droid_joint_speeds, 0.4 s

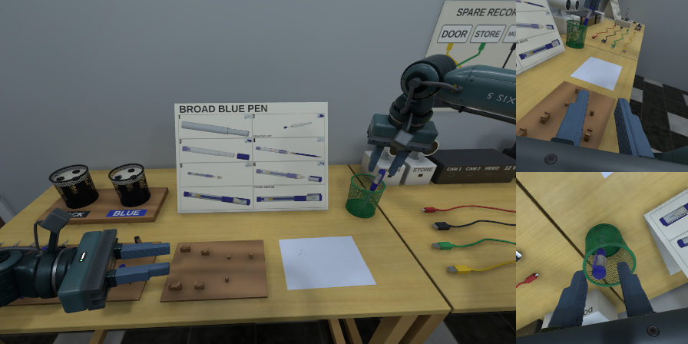R joints 113 48 -107 82 -83 83 52, 564 -307 162, 21 -2 -98, 33 94 5, 34. L joints 46 82 -68 125 -13 31 -102, 372 147 110, 25 -95 -17, -97 -25 0, 30. Torso joints 245. Base. Camera 119 -3 438, 84 -3 -54, -4 -100 0

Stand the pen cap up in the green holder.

[0.22, -0.02, 0.12, -0.05, 0.10, 0.30, -0.02, 0.69, 0.00, 0.00, 0.00, 0.00, 0.00, 0.00, 0.00, 0.73, 0.000, 0.000, 0.000, 0.000]
